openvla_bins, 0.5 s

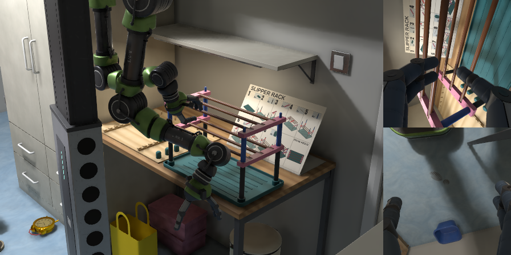R 20 303 1657, 0 92 39, 89 -18 42, 126, tips 0 -75 146, 12 74 147, -12 74 147. L 15 -57 1936, 61 28 74, -36 93 -6, 25, tips 0 22 146, 12 -20 147, -12 -20 147. Base. Camera 1007, 0 -92 -39

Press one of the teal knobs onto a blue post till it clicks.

128 128 128 128 128 128 255 128 128 128 128 128 128 128 128 128 48 123 173 86 85 124 57 128 130 128 128 127 128 128 126 128 128 128 128
